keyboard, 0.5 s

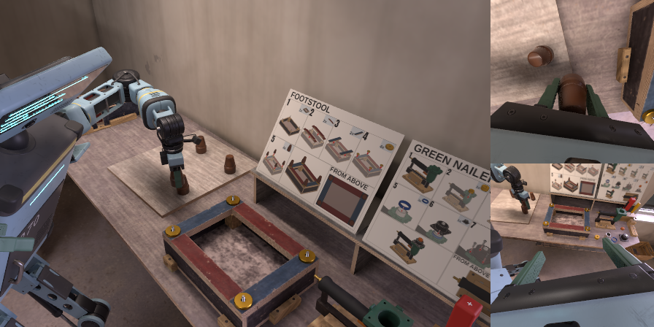R -393 459 489, 63 56 54, 75 -28 -59, 110. L -239 791 1120, 0 100 0, 29 0 -96, 47. Base. Camera 923, 0 54 84, 100 1 0

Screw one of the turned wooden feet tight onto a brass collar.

L> d81 r31 s44 q37 x10
